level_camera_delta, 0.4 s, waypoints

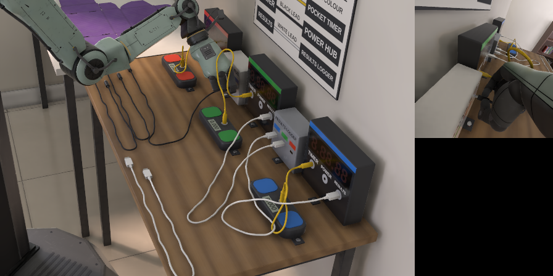R 96 874 1502, 33 94 13, 36 0 -93, 0, tips 19 45 128, 24 68 132, 8 54 75, -14 52 67. Base. Camera 1702, 2 57 82, 100 -4 0

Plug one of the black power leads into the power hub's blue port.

R506498504500501499501t508527482i506472478m500500501r500500500 B500500500
